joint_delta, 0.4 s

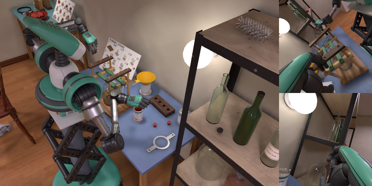R joints 6 42 -46 132 -56 -109 102, 401 -272 1002, 64 -42 -64, 22 -70 68, 27, tips 16 17 108, 16 75 107, 6 43 74, -10 40 66, -21 39 59. L joints 78 99 -67 115 131 -77 -72, 346 337 1111, 10 -3 -99, -10 99 -4, 45, tips 15 -17 124, 24 -77 125, 7 -77 125, -10 -40 66, -21 -40 59. Torso joints 325. Base. Camera -300 -1093 2045, 46 60 -66, 80 -60 1

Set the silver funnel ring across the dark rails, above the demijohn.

R297371681460489579581498t500501499i500498500m500501500r500500501l500499500 L500500500500500500500499t500500500r500500500l500500500 B500500500
